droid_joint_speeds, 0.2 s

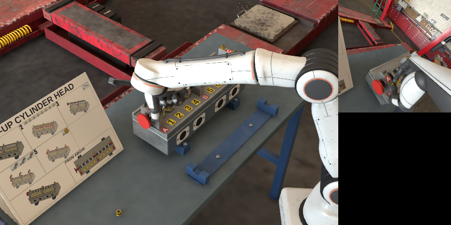R joints 11 16 91 -66 92 74, 580 -243 187, -1 0 -100, -22 -98 1, 1, tips 23 49 155, 26 79 158, 9 63 99, -14 59 88, -31 58 79. Torso joints 416. Base. Camera 478 805 1178, 5 -73 -68, -100 -7 0

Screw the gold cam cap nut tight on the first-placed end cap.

[0.00, 0.00, 0.00, 0.00, 0.00, 0.00, 1.00, -0.009, -0.050, 0.012, -0.007, 0.046, 0.013, 0.000, 0.000, 0.000, 0.000, 0.000, 0.000, 0.000, 0.000, 0.000, 0.000, 0.000, 0.000, 0.00]
